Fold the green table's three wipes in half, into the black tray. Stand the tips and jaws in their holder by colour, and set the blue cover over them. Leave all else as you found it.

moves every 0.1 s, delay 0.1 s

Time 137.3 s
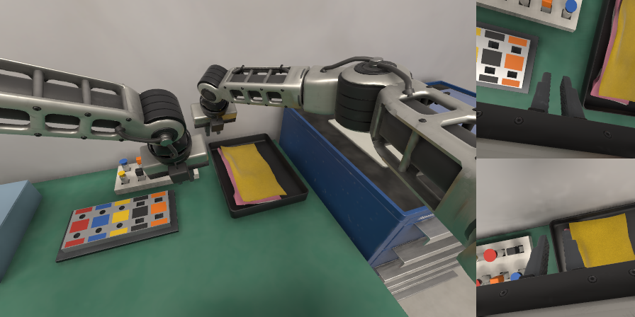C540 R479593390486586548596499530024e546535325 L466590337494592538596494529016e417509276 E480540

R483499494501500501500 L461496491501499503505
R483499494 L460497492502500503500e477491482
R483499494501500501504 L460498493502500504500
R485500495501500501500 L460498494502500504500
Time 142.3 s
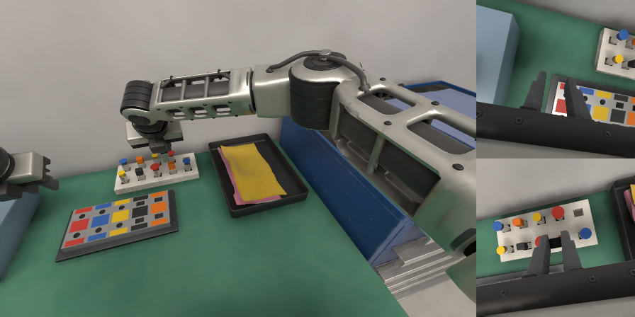C540 R449590363484584552596500529017e527531321 L395590331485587547596500529028e380518241 E480540

R486500469
R486500471
R487504473
R488509474
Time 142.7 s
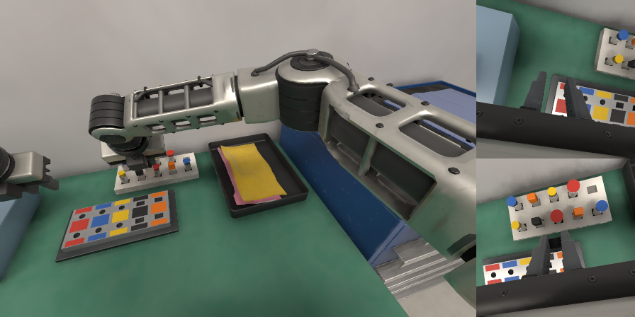C540 R443590351484584552596500529017e523531319 L395590331485587547596500529028e380518241 E480540

R490514478e489505495
R492517482e489506496
R495515487e492506497
R497510493e496504498
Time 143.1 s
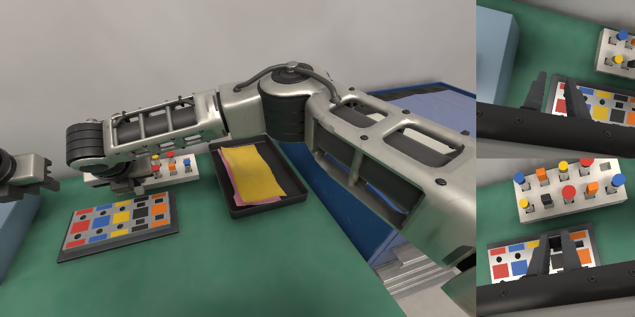C540 R439597340485584552596500529017e517534317 L395591331485587547596500529028e380519242 E480540

R498503497
L500499500
hold
hold
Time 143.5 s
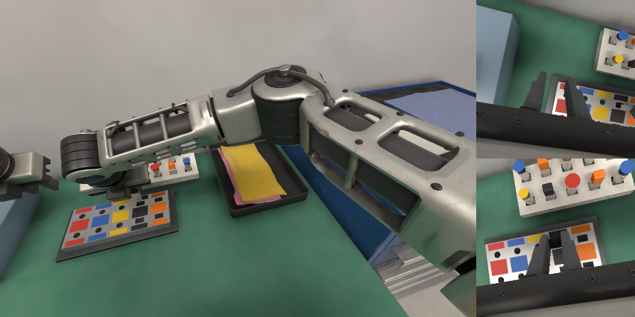C540 R438598339484584552596500529017e516534316 L395590331485587547596500529028e380518241 E480540

R501502501
R501504501
R500505501
R500505500
R500504500
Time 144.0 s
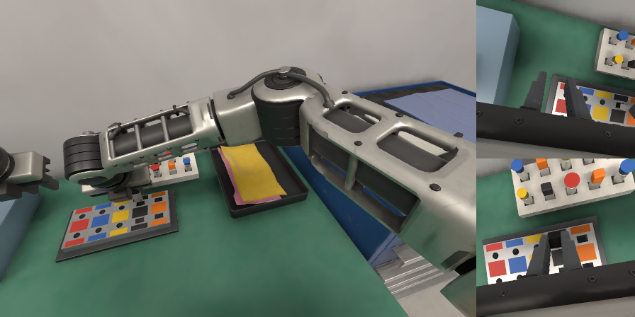C540 R438599339484584552596500529017e516535316 L395590331485587547596500529028e380518241 E480540

R500504500
R500504500
R500504500
R500503500
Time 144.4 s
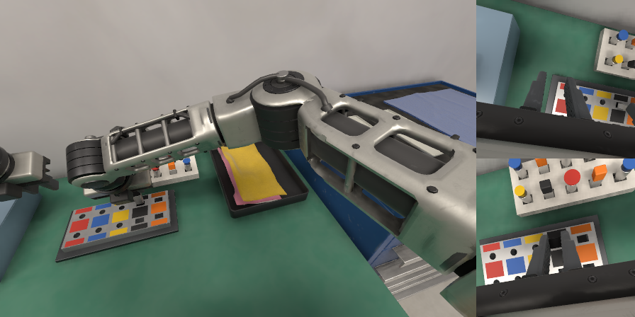C540 R438601339484584552596500529017e516536316 L395590331485587547596500529028e380518241 E480540

R500503500
R500503500
R500504500
hold
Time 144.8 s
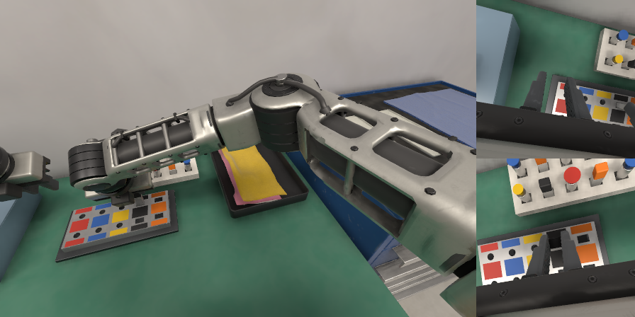C540 R438602339484584552596500529017e516537316 L395590331485587547596500529028e380518241 E480540

hold
hold
R500502499
R500504500
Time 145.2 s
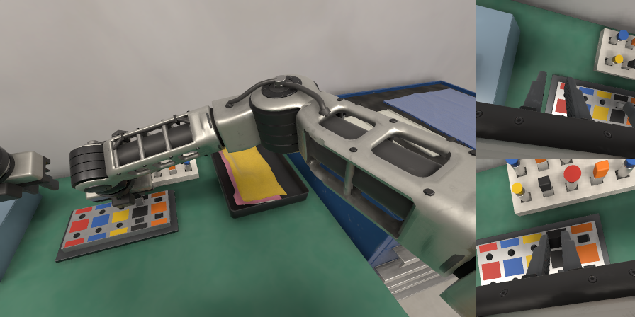C540 R438603339484584552596500529017e516537316 L395590331485587547596500529028e380518241 E480540

R500505500
R500505500
R500504500
R500504500
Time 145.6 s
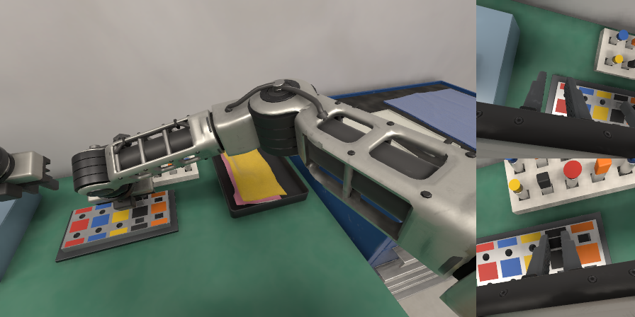C540 R438606339484584552596500529017e516538316 L395590331485587547596500529028e380518241 E480540

hold
hold
hold
R500501500500500500506
hold
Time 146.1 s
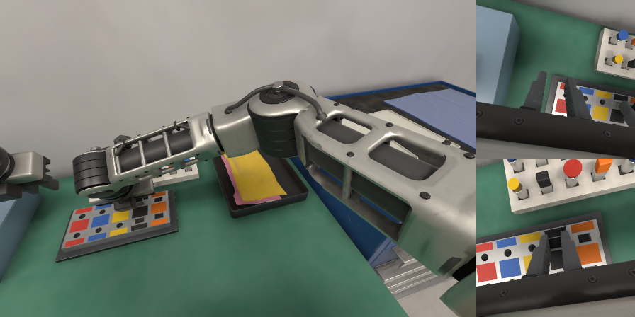C540 R438606339484584552596500529017e515539316 L395590331485587547596500529028e380518241 E480540

R500501500500500500512
R500500500
hold
hold
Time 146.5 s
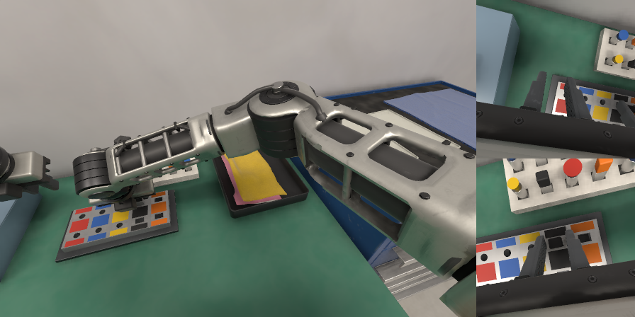C540 R438606339484584552596500529029e515539316 L395590331485587547596500529028e380518241 E480540

R500496500
R500491500
R501485503
R503480507
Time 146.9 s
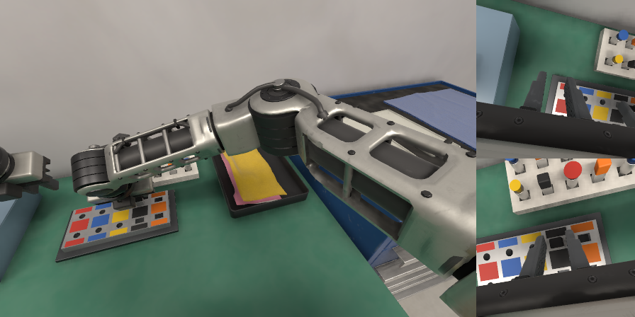C540 R438604339484584552596500529029e516538316 L395590331485587547596500529028e380518241 E480540

R508480517
R515485532
R520493541
R520499542
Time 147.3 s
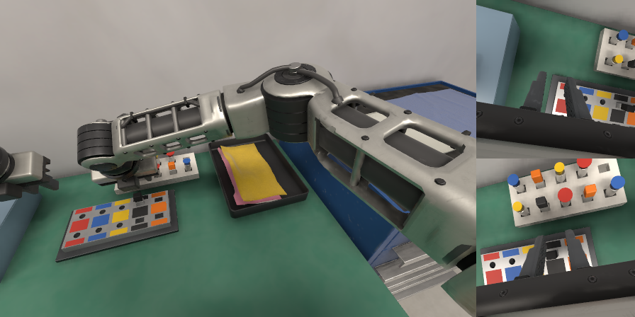C540 R442596347484584552596500529029e521534318 L395590331485587548596500529028e380518241 E480540

R517503539
R515506534
R513507526
R509507517
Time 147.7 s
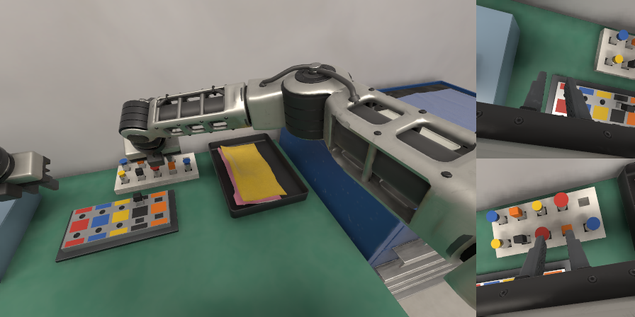C540 R450598365484584552596500529029e528536321 L395590331485587547596500529028e380518241 E480540

R504505509
Re499499500
hold
hold
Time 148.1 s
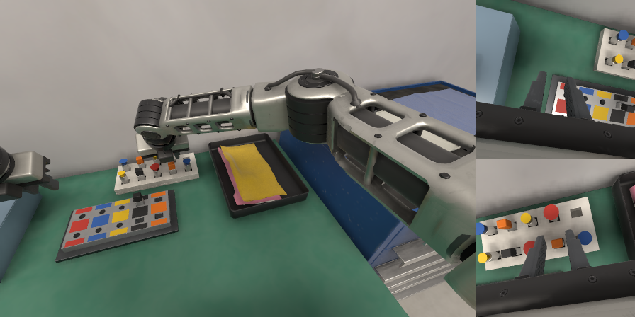C540 R452600369484584552596500529029e528536321 L395590331485587547596500529028e380518241 E480540

hold
R500504500
R500508500
R500512500
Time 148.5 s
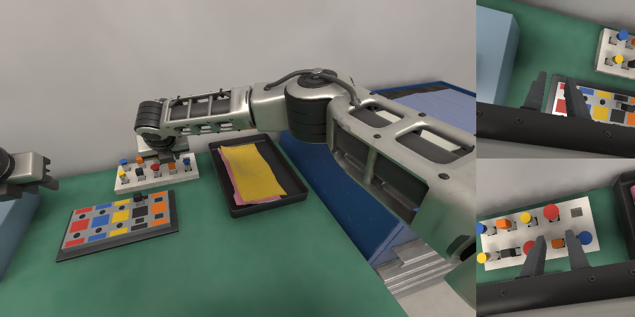C540 R452601369484584552596500529029e528537321 L395590331485587547596500529028e380518241 E480540

R500514499
R500512499
R500508500
R500505500
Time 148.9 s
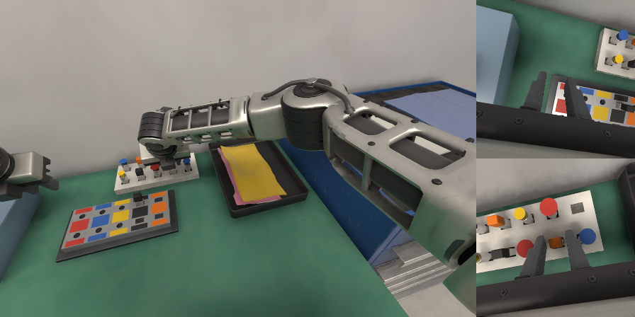C540 R452606369484584552596500529029e527540321 L395590331485587547596500529028e380518241 E480540

hold
hold
R501499500500500500471
hold
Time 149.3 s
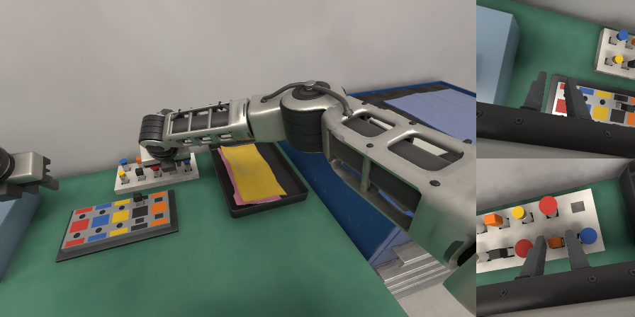C540 R452607369484584552596500529027e527540321 L395590331485587547596500529028e380518241 E480540

hold
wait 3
R500496501
R500491500
R500483498
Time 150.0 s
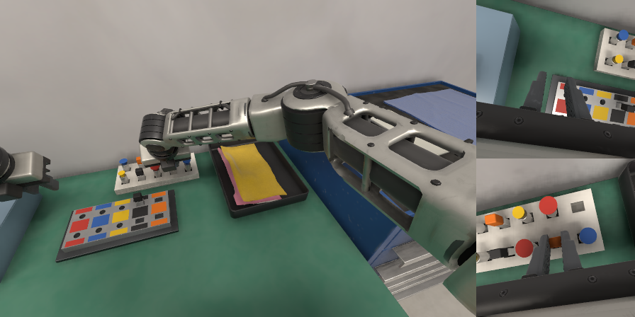C540 R452605369484584552596500529017e528539321 L395590331485587547596500529028e380518241 E480540

R501479494
R500483484
R500490474e506488502
R500495468e504490502
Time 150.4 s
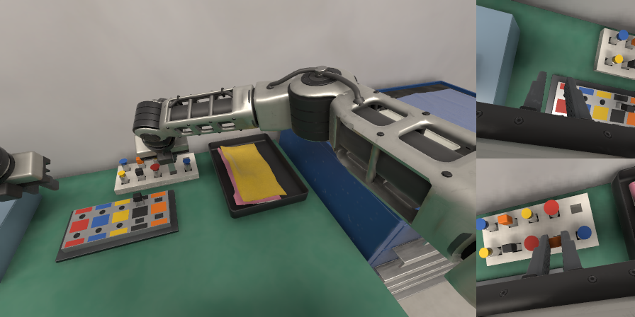C540 R452598364484584552596500530017e530534322 L395590331485587547596500529028e380518241 E480540

R500498465e504494501
R500500464e501495500 Le501499500
R500499464
R500500463
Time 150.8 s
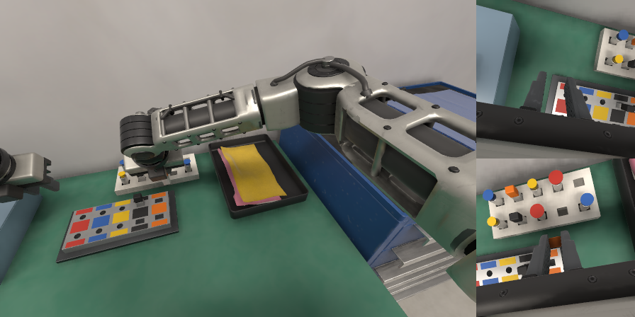C540 R452597348484584552596500529017e531532322 L395590331485587547596500529028e380518241 E480540

R500500465
R500504469
R500507475
R501507482
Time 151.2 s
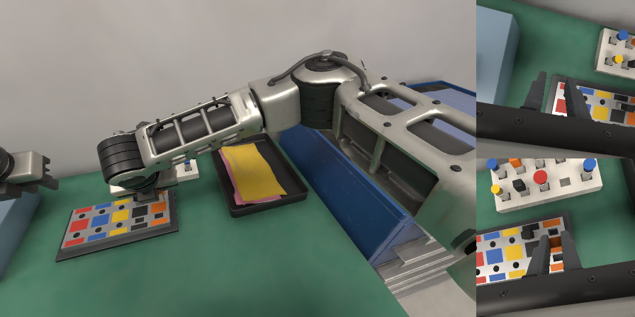C540 R452597335484584552596500529017e529531322 L395590331485587547596500529028e380517241 E480540

R500505489
R500503495
hold
hold
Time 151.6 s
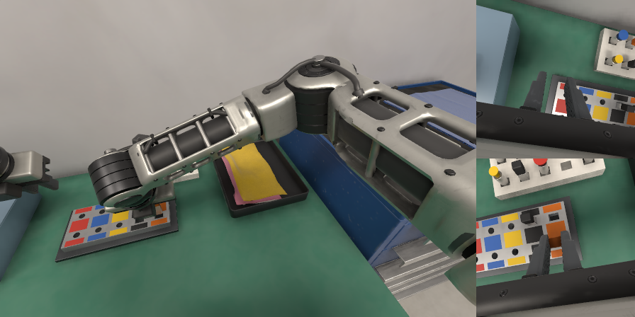C540 R452599330484584552596500529017e527533321 L395590331485587547596500529028e380518241 E480540

hold
R499501500
R499502500
R500503500
R500503500
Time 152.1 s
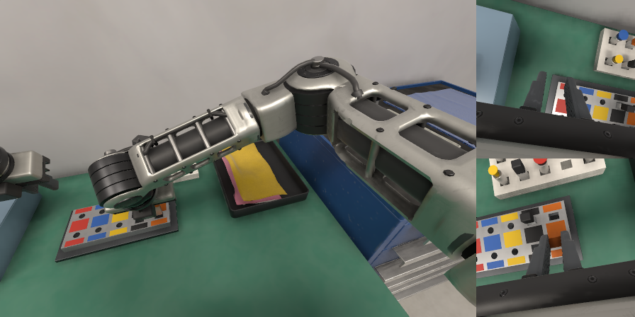C540 R452600330484584552596500529017e527533321 L395590331485587547596500529028e380517241 E480540

R500504500
R500504500
R500504500
R500503500
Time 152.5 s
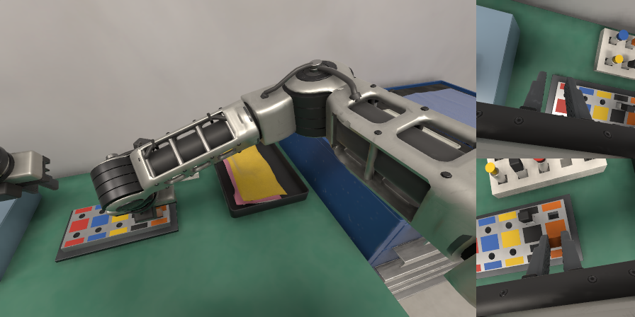C540 R452602330484584552596500529017e527534321 L395590331485587547596500529028e380517241 E480540

R500503500
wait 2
R500502500
R500500500
R499500499
hold
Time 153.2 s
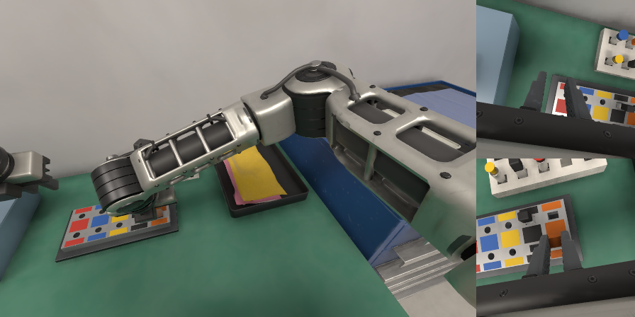C540 R452602330484584552596500529017e527534321 L395590331485587547596500529028e380518241 E480540

hold
hold
R500501500
R500503500
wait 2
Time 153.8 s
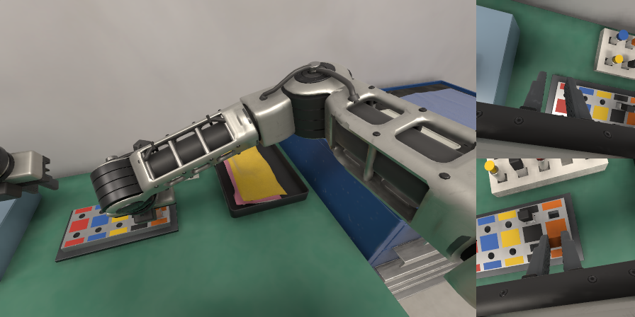C540 R452603329484584552596500529017e527535321 L395590331485587547596500529028e380517241 E480540

hold
R500502500
R500504500
R500505500
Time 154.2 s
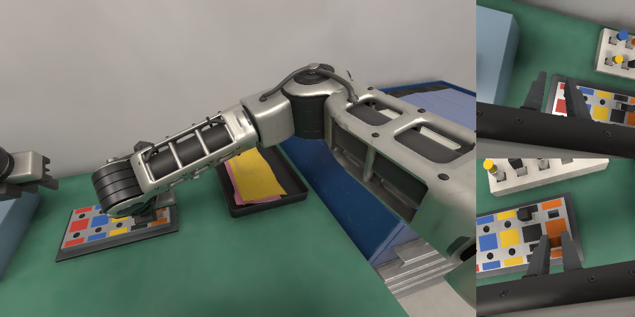C540 R452603329484584552596500529017e527535321 L395590331485587547596500529028e380517241 E480540

R500505500
R500505500
R500505500
hold
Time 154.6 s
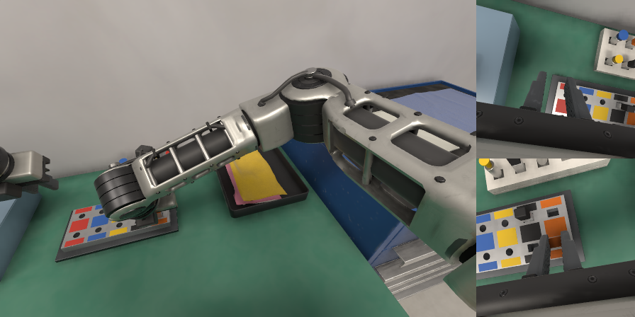C540 R452606329484584552596500529017e526536321 L395590331485587547596500529028e380517241 E480540

hold
hold
R501501500500500500506
R501500500
R500500500500500500512
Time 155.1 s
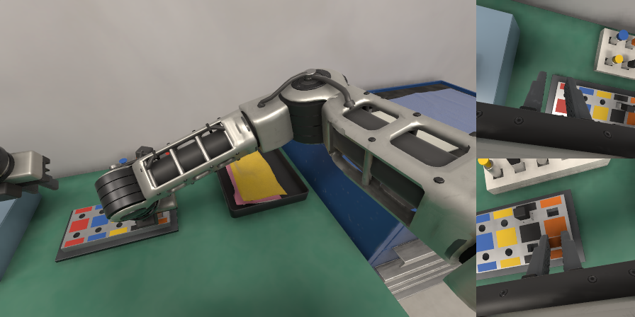C540 R452606329484584552596500529017e526537321 L395590331485587547596500529028e380518241 E480540

hold
hold
hold
R500497500
R500493500
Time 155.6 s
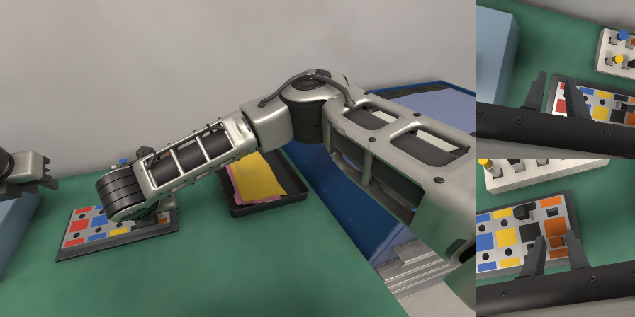C540 R452606329484584552596500529029e526536321 L395590331485587547596500529028e380517241 E480540

R500487500
R501480500499500501500
R506478501499500503500 L502500504501500500500
R516479501498500505500e525486507 L506501511
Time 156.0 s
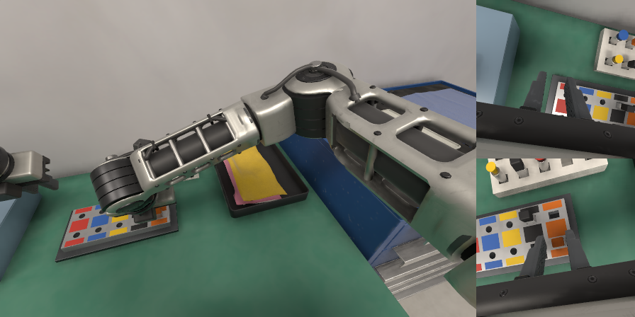C540 R452600329483584552596501529029e528534321 L395590331485587547596500529028e380517241 E480540

R527482501498500507500e539488509 L510502518502500501500
R537485502498500508500e550492508 L514502523
R541490502497500508500e556495505 L516503524502500500500
R540492502497500508500 L517503524
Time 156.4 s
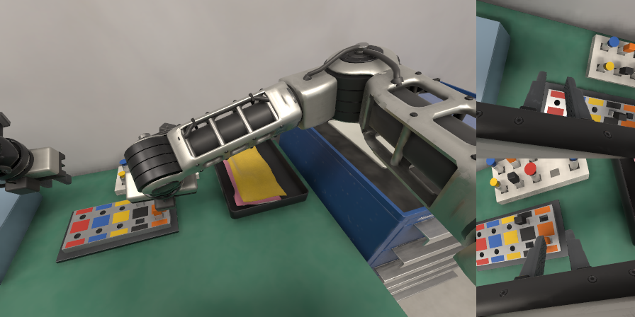C540 R466592330474583549595512529029e550529325 L400591340485585550596500529028e385518251 E480540

R538494500497500508500 L518504522501500501500
R536495500497500509500 L519506521501500501500
R535496500497500509500 L520508520
R535497499497500509500 L522511520501500500500
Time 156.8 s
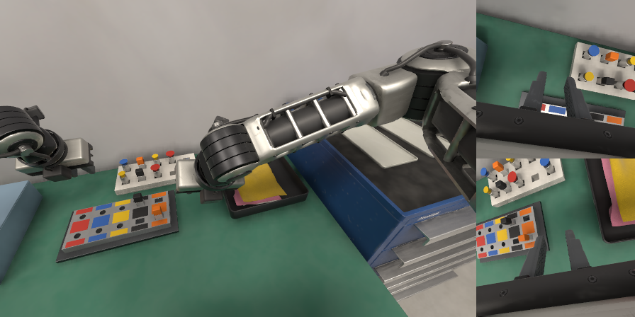C540 R480590330464581546593525529029e568530323 L407593348484585551596500530028e390520259 E480540

R533498498497500509500 L523511519
R531498498497500508500 L522511516
R524499499498501506500 L517509512501500500500
R515500499499500504500 L511506508
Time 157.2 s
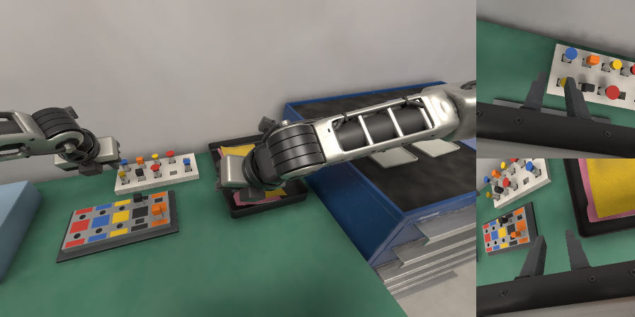C540 R495588330453578542588538527029e591532314 L417598357484584551595500530028e398524268 E480540

R508500499499500502500 L506504505
hold
hold
hold
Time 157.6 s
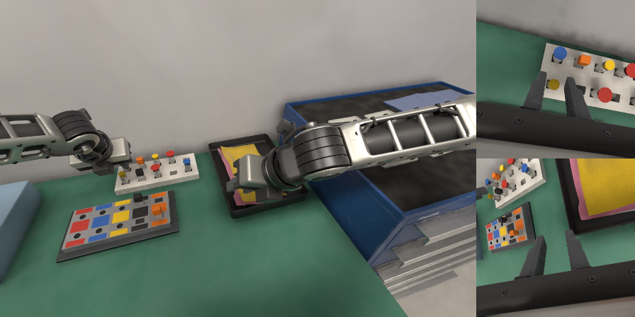C540 R499588329450576541587542526029e598533309 L420600359484584552596500530028e401526270 E480540

L500502500
L500505500
L500510499
L500513499
L500515500
